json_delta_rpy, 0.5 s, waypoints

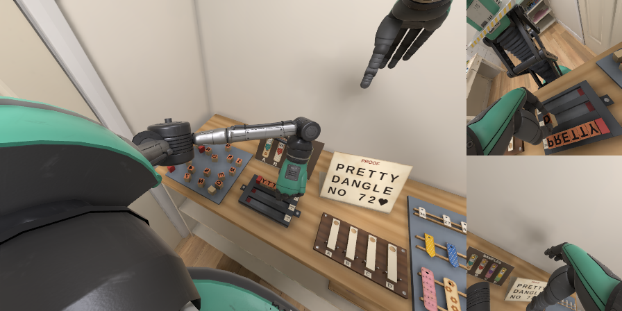R 553 52 1225, 0 0 -100, 100 0 0, 96, tips 15 -12 123, 21 106 124, 4 106 125, -13 107 122, -28 104 102. L 404 117 880, 17 3 -99, 95 27 17, 9, tips 15 -29 124, 15 -63 125, 6 -45 63, -11 -43 56, -22 -42 51. Base. Head 37 46. Camera 83 48 1390, 52 42 -74, 60 -80 -3

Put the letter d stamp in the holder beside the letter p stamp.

{"right": {"position": {"x": -0.4, "y": 0.2, "z": 0.2}}, "left": {"position": {"x": -3.5, "y": -20.4, "z": -22.1}, "rotation": {"roll": 1.4, "pitch": -0.2, "yaw": -9.2}, "grip": 0.00, "thumb": {"thumb_x": 0.5, "thumb_y": -14.0, "thumb_z": -4.0}, "index": {"index_x": 2.3, "index_y": 13.1, "index_z": -4.5}, "middle": {"middle_x": 0.0, "middle_y": -0.1, "middle_z": 0.0}, "ring": {"ring_x": -0.2, "ring_y": -0.3, "ring_z": -0.3}, "little": {"little_x": 0.7, "little_y": 0.9, "little_z": -0.1}}, "base": {"forward": -0.1, "left": 0.0, "turn_left": 0.0}}
